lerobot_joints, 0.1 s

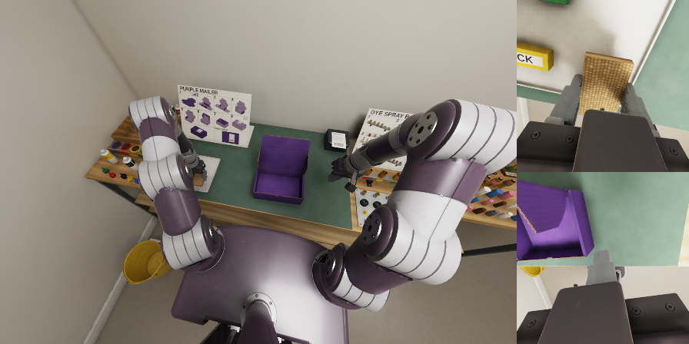R joints 12 16 21 113 30 27 -41, 417 -211 1066, 14 20 -97, 5 -98 -20, 0. L joints 32 53 10 100 -2 18 -26, 397 399 907, -2 0 -100, 6 -100 0, 53. Torso joints 819. Base. Camera 12 16 1680, 52 10 -85, 19 -98 0
{"right_j1.pos": 12.2, "right_j2.pos": 16.0, "right_j3.pos": 21.0, "right_j4.pos": 113.4, "right_j5.pos": 30.0, "right_j6.pos": 27.4, "right_j7.pos": -40.9, "right_grip.pos": 0, "left_j1.pos": 31.5, "left_j2.pos": 52.5, "left_j3.pos": 10.4, "left_j4.pos": 99.6, "left_j5.pos": -2.4, "left_j6.pos": 18.3, "left_j7.pos": -25.5, "left_grip.pos": 57, "t1.pos": 819.1, "forward.pos": 0.0, "left.pos": 0.0, "turn_left.pos": 0.0}

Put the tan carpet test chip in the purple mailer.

{"right_j1.pos": 12.1, "right_j2.pos": 16.0, "right_j3.pos": 21.0, "right_j4.pos": 113.3, "right_j5.pos": 30.0, "right_j6.pos": 27.4, "right_j7.pos": -40.9, "right_grip.pos": 0, "left_j1.pos": 26.5, "left_j2.pos": 43.0, "left_j3.pos": 11.0, "left_j4.pos": 107.6, "left_j5.pos": -0.5, "left_j6.pos": 19.5, "left_j7.pos": -22.3, "left_grip.pos": 53, "t1.pos": 819.0, "forward.pos": 0.1, "left.pos": 0.0, "turn_left.pos": 0.0}
